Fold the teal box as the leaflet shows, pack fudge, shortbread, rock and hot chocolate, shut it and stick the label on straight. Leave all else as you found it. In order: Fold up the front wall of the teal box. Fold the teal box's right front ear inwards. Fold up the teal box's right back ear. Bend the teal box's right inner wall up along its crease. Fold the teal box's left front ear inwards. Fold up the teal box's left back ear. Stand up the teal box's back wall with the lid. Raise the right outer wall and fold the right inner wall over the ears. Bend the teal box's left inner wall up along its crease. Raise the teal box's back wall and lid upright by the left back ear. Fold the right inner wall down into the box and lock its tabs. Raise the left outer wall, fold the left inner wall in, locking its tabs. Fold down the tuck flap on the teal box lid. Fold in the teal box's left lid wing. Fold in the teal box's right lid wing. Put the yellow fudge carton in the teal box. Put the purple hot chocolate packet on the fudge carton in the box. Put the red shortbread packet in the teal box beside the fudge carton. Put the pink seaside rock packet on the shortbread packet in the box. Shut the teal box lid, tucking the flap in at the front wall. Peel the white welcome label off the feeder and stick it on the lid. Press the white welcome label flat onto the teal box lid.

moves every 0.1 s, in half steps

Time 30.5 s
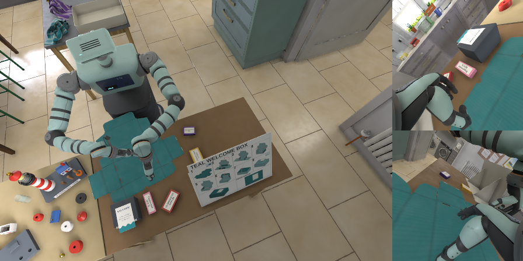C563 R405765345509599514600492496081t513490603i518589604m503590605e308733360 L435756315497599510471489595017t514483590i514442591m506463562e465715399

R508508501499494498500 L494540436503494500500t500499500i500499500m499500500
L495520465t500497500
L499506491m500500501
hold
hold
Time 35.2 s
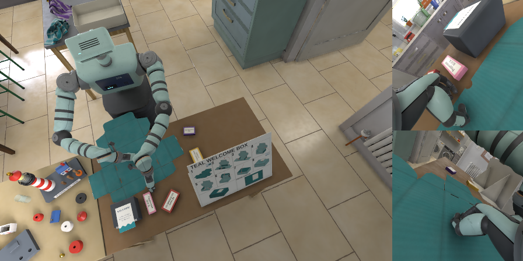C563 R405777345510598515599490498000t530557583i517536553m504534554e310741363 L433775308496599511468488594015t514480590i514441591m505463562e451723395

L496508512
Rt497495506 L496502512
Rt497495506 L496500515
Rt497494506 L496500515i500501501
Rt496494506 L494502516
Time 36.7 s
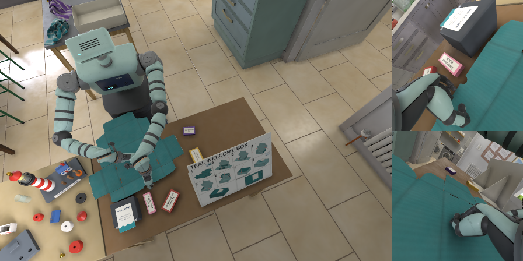C563 R405777345510598515599490499000t530556584i517536553m504534554e310741363 L431767313490595530469468590020t514480590i512431594m505463562e447718393

Rt493492509 L488472525504506502500i505527489
Rt493491509 L486474532501516502500i505528488
L486484532501518502500i505528488
R503530500498502504500t492491509 L487502524503512500500i504522491
hold
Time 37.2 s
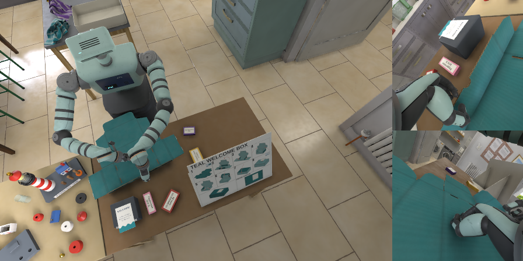C563 R405777346510598515599490498000t528556584i517536553m504534554e310741363 L428761318493595530477469592006t514480590i518459580m505463562e454717395

R502530499t493491509 L500506500i500501502
Li499496504
Li498492507
Li497489508
Li496488508
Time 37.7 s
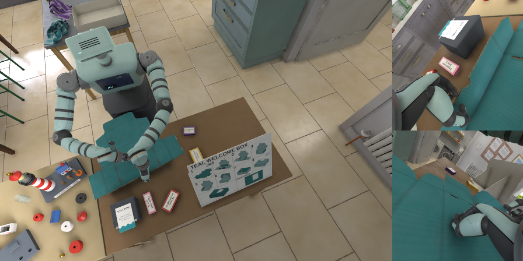C563 R405777346510598515599490498000t528556584i517536553m504534554e311741363 L428761318492595531477468592009t513480590i517454582m505463562e454717395

Rt494491509 Li496487509
Li496487509
Li496488509
Li496490508
Li496490509
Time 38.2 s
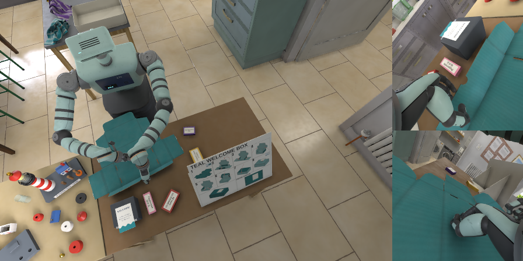C563 R405777346511598515599490498000t529556584i517536553m504534554e311741363 L429760317492595530477469592016t513480590i514439588m505463562e454717395

Li496494508
Li497500506
Rt494492508 Li499510503
Li501517500
Li502522498
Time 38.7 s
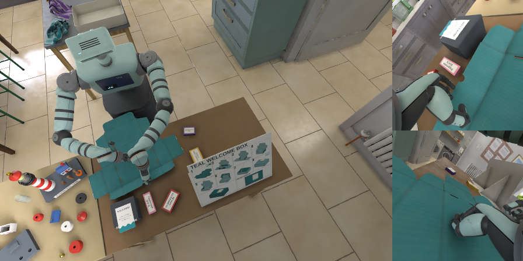C563 R405777345510598515599490498000t529556584i517536553m504534554e310741363 L429761317493595529477470592025t513481590i511422596m505463562e454717395

Li503525496
Li504528495
Li504529493
Li504528493
Li504524493
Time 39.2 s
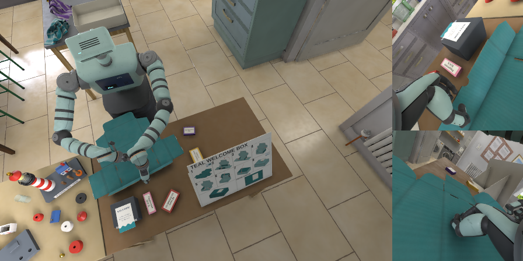C563 R405777345510598515599490498000t529556584i517536553m504534554e310741363 L429760317493595529477470593011t513480590i516450586m505463562e454716395

Rt493493508
Li500503501
Li498496505
Li497492507
Li497489508
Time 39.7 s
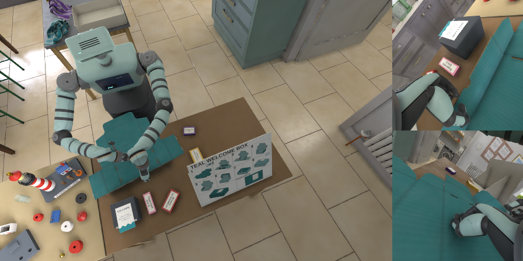C563 R405777346510598515599490498000t529556584i517536553m504534554e311741363 L428761318492595530477469592008t513480590i517455583m505463562e454717395

Li496487509
Li496486509
Li496486509
Li496487509
Rt494493507 Li496488509
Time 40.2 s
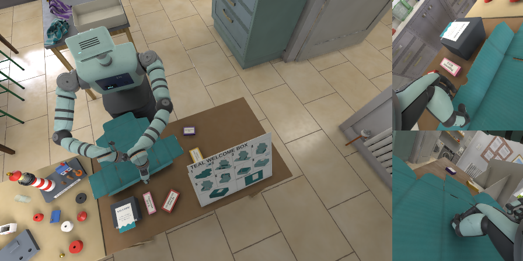C563 R405777346510598515599490498000t529556584i517536553m504534554e311741363 L429760317492595530477469592017t513480590i514438589m505463562e453716395

Li496491508
Li497497506
Li499508503
Li501516500
Li502521498
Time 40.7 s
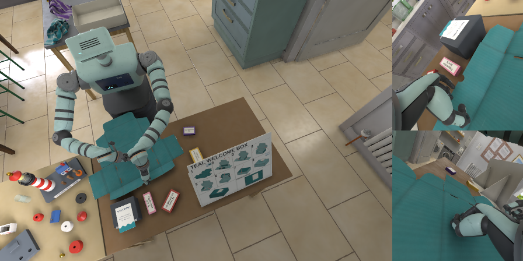C563 R405777345510598515599490498000t529556584i517536553m504534554e310741363 L429761317493595530477470592025t513481590i511421596m505463562e454717395

Li503525497
Li504527495
Li504528494
Li504528492
Rt494494507 Li504524493
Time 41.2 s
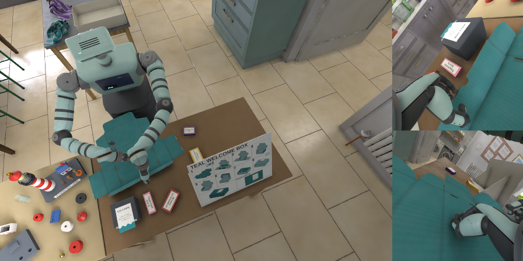C563 R405777345510598515599490498000t529556584i517536553m504534554e310741363 L429760317493595529477470593012t513480590i515447587m505463562e454716395

Li502515496
Li500504502
L499508508503506500500i499498506
L492498520500514500500i497493508e527500510
L490494531497522500500i497490509
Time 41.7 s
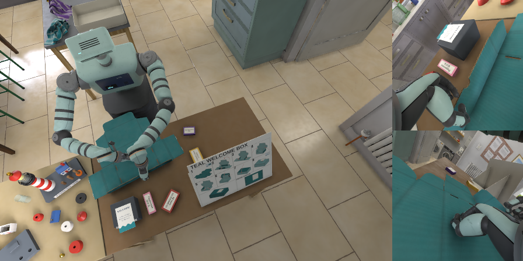C563 R405777345510598515599490498000t529556584i517536553m504534554e310741363 L427760319494595530482469593007t513480590i517456584m505463562e456717395

L488494538494526499500i496487509
Rt494493507 L489500540494526499500i496487508
L487508541496526501500i496487507
L489516540496526501500i497488506
L489524537496526501500i497488505
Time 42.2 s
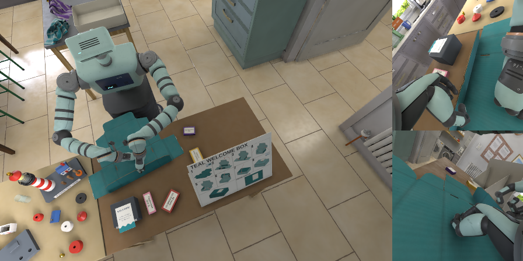C563 R405777346510598515599490498000t529556584i517536553m504534554e311741363 L422758330502597522507477597013t513480590i515444590m505463562e467719401

L490532534496526501500i497489505
L492540530496524501500i497489505
L493540525497524502500i498494502
L493538522498524501500i499499500
L495538518503522500500i499501500
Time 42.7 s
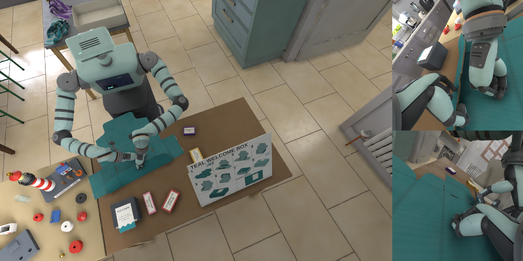C563 R405777345510598515599490498000t529556584i517536553m504534554e311741363 L421765336505599516526483595020t513480590i512432593m505463562e473726406

Rt494494506 L493540515506514501500i500505501
L492540513i500507502
Li500509502
R500500497500500500500 L500502497500500500500t500501500
Rt494495506 Lt500506500i500505503
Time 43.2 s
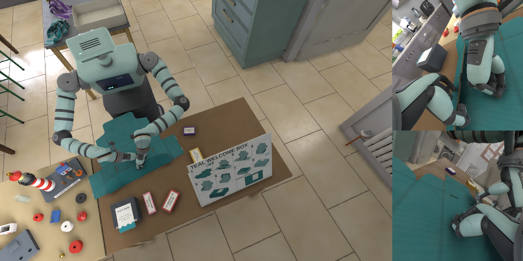C563 R406777345510598516599490498000t527554586i517536553m504534554e310741363 L421766336504599513530486595019t514481590i513435592m505463562e474728407

Rt495495505 Li499503502
hold
Rt497496504
Rt497497504 Li499501501
Rt498497504 L500498503506496498500
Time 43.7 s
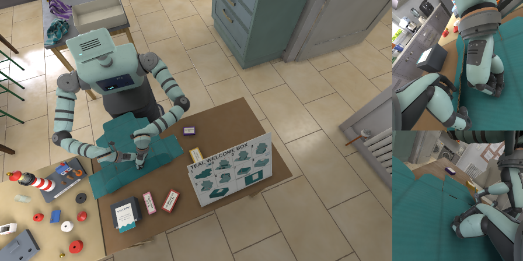C563 R406777345511598515599490498000t525554586i517536553m504534554e310741363 L421765336505599514530485594025t514486590i513434592m505463562e474728407

L498486501509486499500
Rt499498503 L504468488512474499500
R498506501t500498503 L513450466513464498500i500503499
L520440452513462498500
Rt501498503 L525438448510468498500
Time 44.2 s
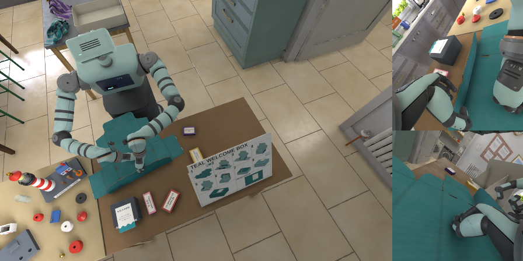C563 R406777345511598515599489498000t526555586i517536553m504534554e310741363 L424754328500597526503474597024t514486590i513436593m505463562e468717401

L524446454507476500500i500501499
Rt502497503 L517458466504482499500i500499499
L512474479502490499500
Rt502497503 L505488494
Rt502497503
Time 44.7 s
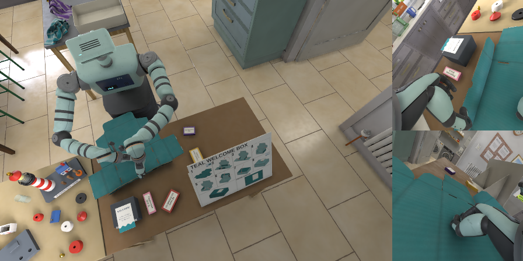C563 R405777345511598515599489498000t528555586i517536553m504534554e310741363 L427746321498596529492471595024t513486590i513435592m505463562e460710396

hold
Rt502497503
hold
L501500502
L503502500
hold
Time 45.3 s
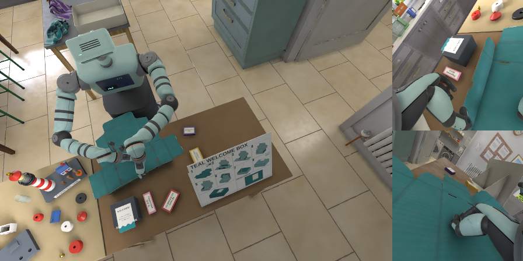C563 R405777345511598515599489498000t529555585i517536553m504534554e310741363 L427746321498596529492471595024t513486590i513435592m505463562e460710396

hold
Rt502497503
Lt500501501i500499502m500500501
Lt500505507i500493508m499499511
Lt501513513i502484513m498488530
Lt501520512i503480510m498463540
Rt501497504 Lt500519506i504485504m499454530
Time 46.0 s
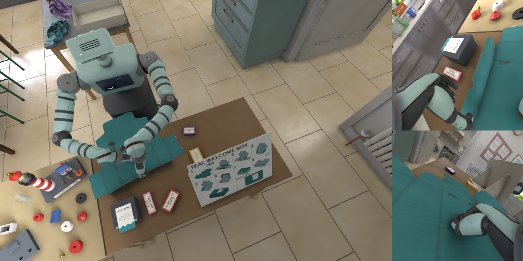C563 R405777345511598515599489498000t530555585i517536553m504534554e310741363 L427747321498596529492471595042t514495601i514422603m504459584e460710396

Lt499511500m500460512
Rt500497504 Lt498505499i502498500m500477501
hold
Rt500496504 Lt499499501m500500499
R502506503 L513500508498496501500t500493501i500505501m500508500
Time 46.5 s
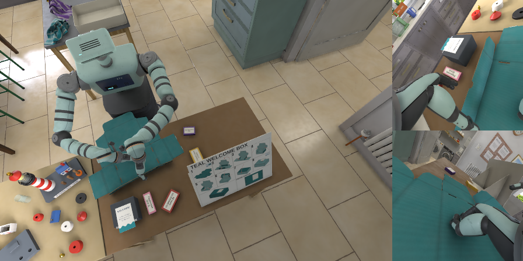C563 R405777345511598515599489498000t529555585i517536553m504534554e310741363 L427747321498596529492471595080t512510603i518412605m503412605e460710396

R501512502 L533502519497490500500t500488501i500510500m500513500
R501516504 L557504528494486499500t500488501i500511500m500511500
R501520504 L575506533494482499500m500505500
R502522503 L584508536493480497500t501500500i500498500
Rt499494506 L586510539493480497500t501487499i500507501m500507500
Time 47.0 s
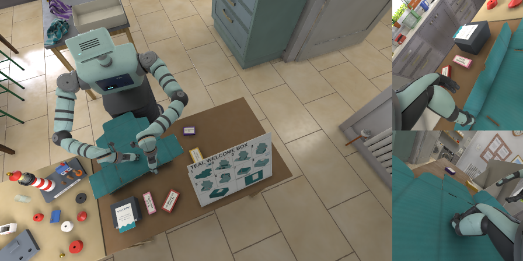C563 R405777345511598515599489498000t530557584i517536553m504534554e310741363 L443748328495597523478477595060t513497605i517424605m503424605e475712405

L575518537494482499500t500502499i500502500m500502500
L560532533494484499500t500502499
Rt498493507 L534548527497490500500t500501499i500500499m500499500
L508558521t501483499i500510500m500505500
Rt497492507 L495562518t500500499i500499500m500499501
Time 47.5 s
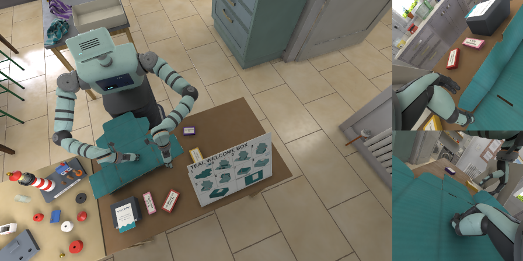C563 R405777345511598516599489498000t530557584i517536553m504534554e310741363 L455757336494598518467481593054t513494605i517427605m503427605e486718416

L491562519t500504500m500498500
Rt497491508 L492546523
Rt496492508 L495524531
L493506535t500502500
L489498537
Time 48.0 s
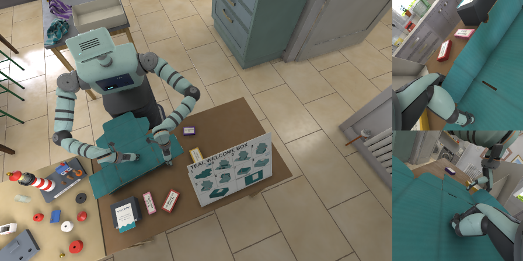C563 R405777345511598516599489498000t530556584i517536553m504534554e310741363 L453769343494598518467481593056t513495605i518426606m503426605e489723420

L484494533
L479494529
Rt496492507 L466496529494500499500
L451498527485500496500
L439498518480500492500i501502500
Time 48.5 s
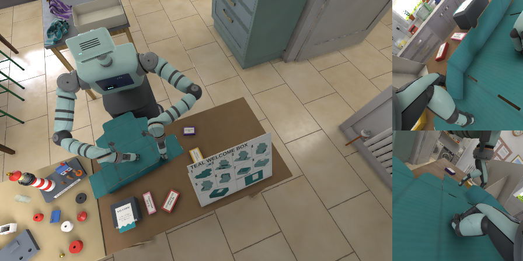C563 R406777345511598516599489498000t529556584i517536553m504534554e310741363 L445768352495599512467487593057t513496605i517425605m503426605e491723423

L434500507477500492500
Rt495493507 L427504493477502492500
Rt495494507 L425506480476504490500i502504500
L438504461478504486500i503504500
Rt496495506 L464502445484504492500i502502500
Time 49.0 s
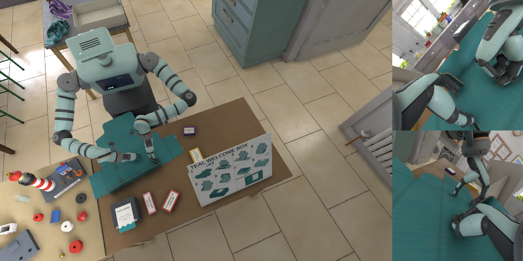C563 R406777345511598516599489498000t528556584i517536553m504534554e310741363 L428769348503600491466509593056t513496605i518427605m503426605e482728414

L484502445490502497500
L496500456
L500500473i499499500
L504500488499500498500i499498500
Lm500499500
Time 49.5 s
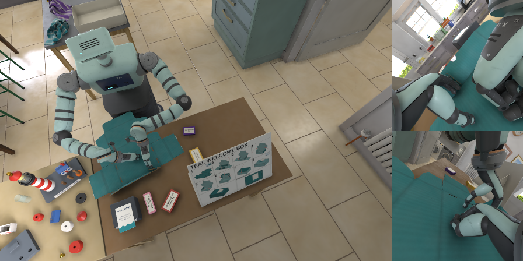C563 R406777345511598515599489498000t529556584i517536553m504534554e310741363 L426770338505599487466514593056t513496605i518427605m503427605e477730410

hold
Lm500498500
hold
hold
Lm500498501
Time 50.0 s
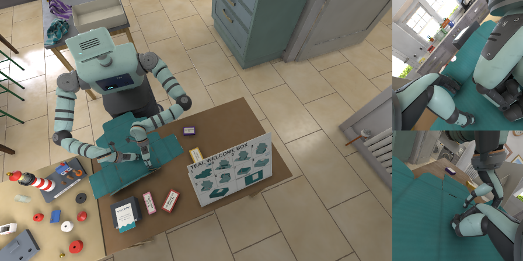C563 R406777345511598515599489498000t529556584i517536553m504534554e310741363 L426769338505599487466514593057t513496605i518426605m503426605e477730410

hold
L502500496
hold
hold
L502496499m501500499
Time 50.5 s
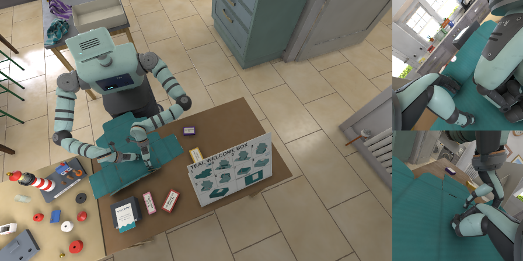C563 R406777345511598515599489498000t529556584i517536553m504534554e310741363 L426770338505599487466514593057t513496605i518426605m503425606e477730410

Rt496495506 L503482500504500502500
L506464501510500503500
L509440499510500503500
L512426499507504503500
L514430510501516502500m499500500
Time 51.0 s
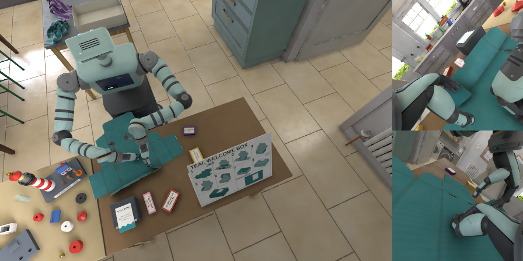C563 R405777345511598515599489498000t529556584i517536553m504534554e310741363 L428757338503600492467508594057t513496605i518426605m504425605e478722409

L514446524497532502500i499500500
L515472536493548500500
L513492542492556499500
L512500545492560499500
Rt496494506 L513500547490562500500
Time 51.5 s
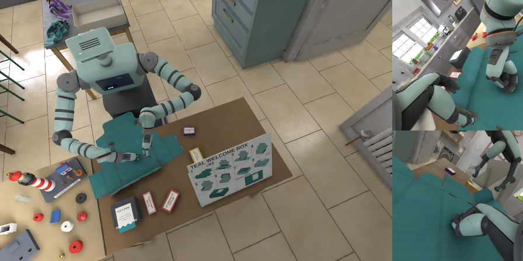C563 R405777345511598515599489498000t529556584i517536553m504534554e310741363 L431750348499599485511515598057t513496605i517426605m503425605e492721423

L513502547490564500500
L513504547490564500500
L515508556491562501500
L516516567491558501500
L518528578494538502500
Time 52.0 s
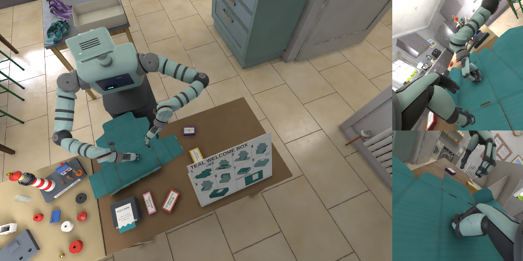C563 R406777345511598515599489498000t529556584i517536553m504534554e310741363 L434751363489597479563523574057t513496605i517426605m503425605e502720443

L519540582498518501500
Rt496495505 L514540568500508500500
L511530546
L506516523
L502506506503500500500
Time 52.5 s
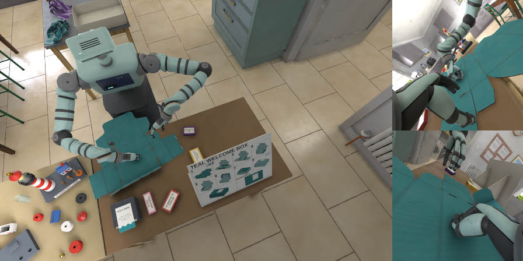C563 R406777345511598515599489498000t529556584i517536553m504534554e310741363 L438759379487597478569525568057t513496605i517426605m503425605e506718459

hold
hold
hold
Lt500502500i500497501m500505499
Lt500506500i499493501m500521492
Lt500511499i497489499m501533477
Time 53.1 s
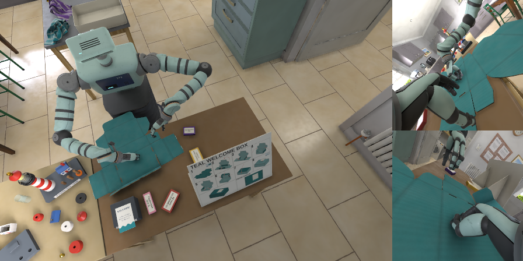C563 R406777345511598515599489498000t529556584i517536553m504534554e310741363 L438760379487597479569524568057t513499605i517420606m503439600e506718459

Lt500512499i496489498m502530465
Lt500509498m502517471
Rt496496505 Lt500505499m501506484
Lm500502494
Lm500501495
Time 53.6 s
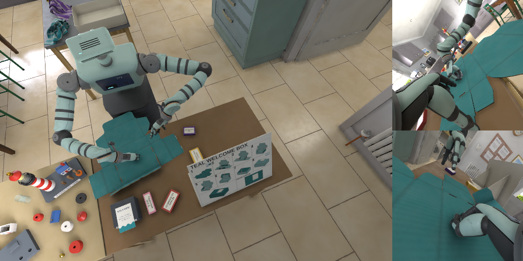C563 R406777345511598515599489498000t529556584i517536553m504534554e310741363 L438760379487597479569524568060t513510603i513411604m505464566e506718459

Lt500496501i500502501m500500496
L500504500t500492500i500508501
Rt496496504 L500508500t500489496i500511497
L502510499t500487489i500512491
L502512499t500488487i500509488
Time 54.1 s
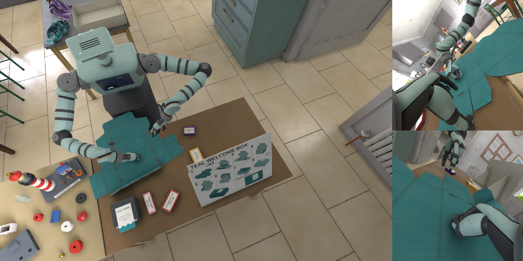C563 R406777345511598515599489498000t529556584i517536553m504534554e310741363 L438761379487597479569524568040t513498600i513425603m505464563e506719459

L500512500t500489490i500508488
L500510500t500489495i500510494
L502510499t501490498i501510497
L500516497t501495500i501505500
Rt496497504 L500534500i500505500
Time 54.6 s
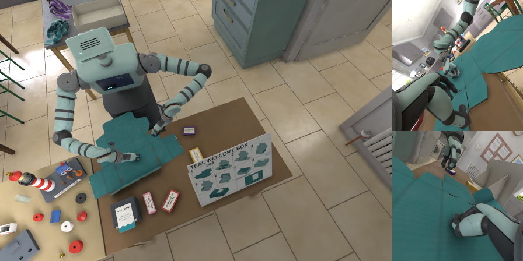C563 R406777345511598515599489498000t529556584i517536553m504534554e310741363 L438766379487597479569524568018t514482591i514438592m505464563e506721459

L498550501i500503500
L497548500
L496536498t500499500
L491518494t500498499i501503499m500500499
L487508492t500495499i501506498m500500497
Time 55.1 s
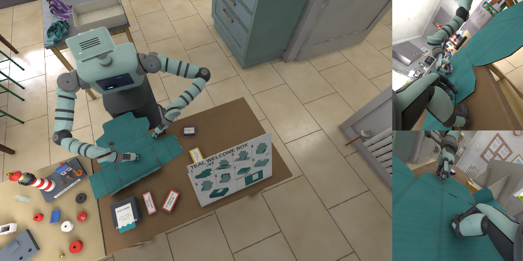C563 R405777345511598515599489498000t529556584i517536553m504534554e310741363 L436774379487597479569524568016t514481590i514442591m505464563e504728459

L485506489t501499500i500499500m500499500
L486504488t501500501m500500501
L491496491
L497490495
Rt496497503 L495484496t501499501
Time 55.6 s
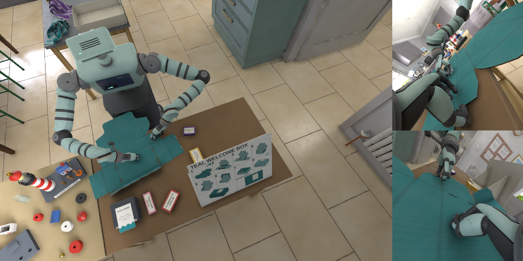C563 R406777345511598515599489498000t529556584i517536553m504534554e310741363 L434774377487597479569524568016t514482591i514441591m505464563e503730456

L495480496
Rt496498503 L495476496t501497499
L491474494
L487470492
L482468488t502495498
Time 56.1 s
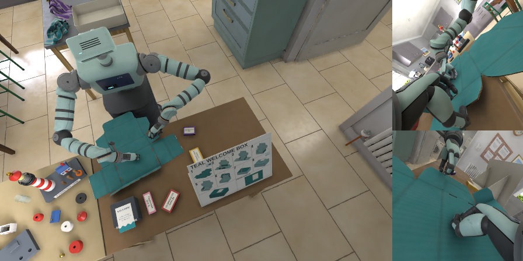C563 R406777345511598515599489498000t529556584i517536553m504534554e310741363 L432767376487597479569524568018t513483592i514441591m505464563e504727454

L477468485
L470470482t503494497
Rt497499503 L465474478t503493498
L460482474
L457490474t503495500
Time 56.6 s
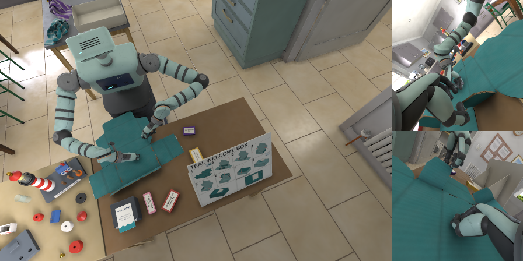C563 R405777345511598515599489498000t529556584i517536553m504534554e310741363 L424759372487597479569524568012t514477586i514441591m505464563e502727445

L460496474
L460504474t502501503
L461508476t501504505
L462512478t500505505
L466514480t500505504
